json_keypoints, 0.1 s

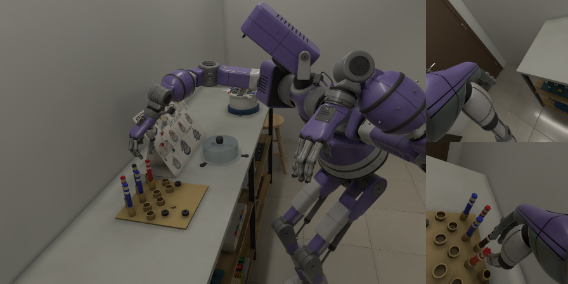R 668 -155 171, -1 0 -100, 96 29 -1, 27, tips 15 26 125, 24 68 126, 6 68 126, -10 40 66. L 331 400 340, 0 0 -100, -92 -39 0, 96, tips 15 12 123, 21 -106 124, 4 -106 125, -13 -107 122. Base. Camera 718 936 731, -25 -86 -45, -95 31 -7
{"right": {"points": [669.4, -154.5, 290.8, 645.8, -161.3, 171.0, 690.9, -147.7, 170.6], "thumb": [14.9, 25.7, 124.6], "index": [23.9, 67.9, 126.0], "middle": [6.1, 67.6, 125.5], "ring": [-9.9, 40.3, 66.0]}, "left": {"points": [330.6, 399.9, 460.3, 277.1, 377.3, 340.4, 384.0, 422.5, 340.3], "thumb": [15.1, 12.0, 123.1], "index": [21.1, -105.7, 124.2], "middle": [4.0, -106.2, 125.3], "ring": [-12.5, -106.9, 121.5]}, "base": [0.0, 0.0, 0.000]}

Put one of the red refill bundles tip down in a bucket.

{"right": {"points": [669.7, -154.9, 289.6, 647.1, -162.3, 169.7, 692.1, -148.6, 169.6], "thumb": [15.0, 25.8, 124.6], "middle": [6.0, 67.9, 125.5], "ring": [-9.9, 40.4, 65.5]}, "left": {"points": [330.3, 400.0, 460.4, 276.8, 377.3, 340.5, 383.7, 422.5, 340.4]}}
